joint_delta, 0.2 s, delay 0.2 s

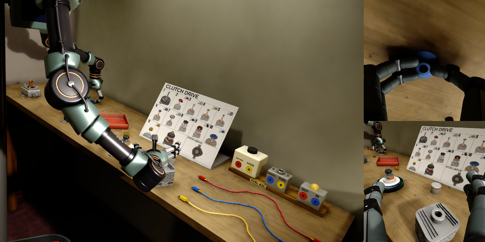R joints -4 32 51 -49 84 135, 406 -322 138, 49 87 -7, 87 -48 14, 126, tips 0 -75 146, 12 74 147, -12 74 147. L joints 8 36 52 39 -67 109, 387 555 2, 0 0 -100, 67 -74 -1, 15, tips 0 17 129, 12 -16 130, -12 -15 130. Torso joints 945. Base. Camera -49 -1214 599, 49 81 -33, 87 -46 17

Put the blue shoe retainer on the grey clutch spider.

R499500501500500500500i500500500m500500500 L488509526507488512485t500496498i500504499m500504498 B500500500
